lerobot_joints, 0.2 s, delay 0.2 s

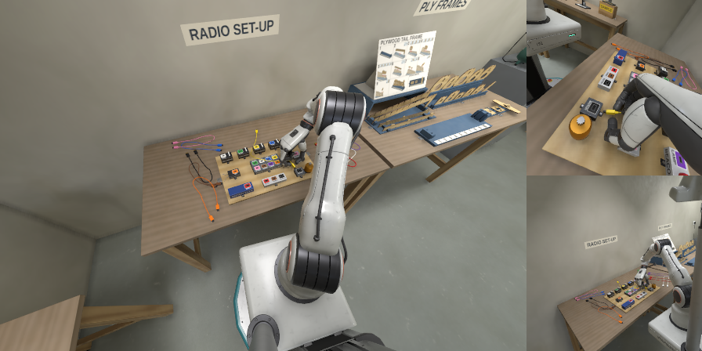R joints 25 46 80 -123 -107 90, 528 -152 13, -29 -3 -96, -11 99 0, 7, tips 25 45 155, 25 86 156, 9 62 109, -14 58 92, -31 56 85. Torso joints 508. Base. Camera 12 136 715, 57 -14 -81, -25 -97 0
{"j1.pos": 25.4, "j2.pos": 46.1, "j3.pos": 79.6, "j4.pos": -122.7, "j5.pos": -107.2, "j6.pos": 90.3, "grip.pos": 5, "thumb_x.pos": 24.6, "thumb_y.pos": 45.5, "thumb_z.pos": 155.0, "index_x.pos": 25.4, "index_y.pos": 85.9, "index_z.pos": 155.9, "middle_x.pos": 9.0, "middle_y.pos": 62.1, "middle_z.pos": 108.8, "ring_x.pos": -14.2, "ring_y.pos": 57.7, "ring_z.pos": 91.6, "little_x.pos": -30.7, "little_y.pos": 55.6, "little_z.pos": 84.7, "t1.pos": 507.8, "forward.pos": 0.0, "left.pos": 0.0, "turn_left.pos": 0.0}

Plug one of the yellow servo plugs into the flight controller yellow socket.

{"j1.pos": 25.0, "j2.pos": 45.2, "j3.pos": 79.7, "j4.pos": -122.5, "j5.pos": -107.7, "j6.pos": 91.6, "grip.pos": 8, "thumb_x.pos": 24.6, "thumb_y.pos": 45.7, "thumb_z.pos": 155.0, "index_x.pos": 23.3, "index_y.pos": 94.4, "index_z.pos": 158.0, "middle_x.pos": 9.0, "middle_y.pos": 61.9, "middle_z.pos": 106.7, "ring_x.pos": -14.2, "ring_y.pos": 56.7, "ring_z.pos": 93.6, "little_x.pos": -30.3, "little_y.pos": 55.7, "little_z.pos": 84.8, "t1.pos": 507.7, "forward.pos": 0.1, "left.pos": 0.2, "turn_left.pos": 0.0}
